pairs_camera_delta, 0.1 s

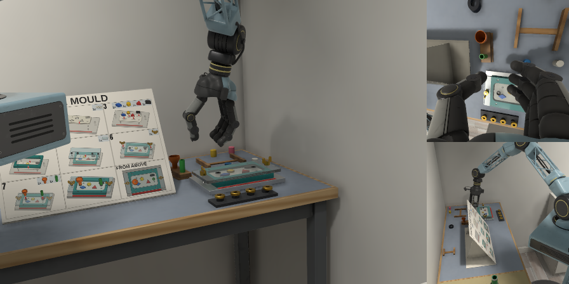R -18 -22 1405, -19 93 31, 91 5 42, 46, tips 0 -36 176, 30 34 178, 0 34 178, -30 34 179. Camera 1198, -5 -98 -21

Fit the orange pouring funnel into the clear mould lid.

position x=-21 y=-1 z=+29 rotation rx=+7.3 ry=-16.4 rz=+0.9 grip=+1 thumb thumb_x=+0 thumb_y=-1 thumb_z=+0 index index_x=+0 index_y=+0 index_z=+0 middle middle_x=+0 middle_y=+0 middle_z=+0 ring ring_x=+0 ring_y=+0 ring_z=+0
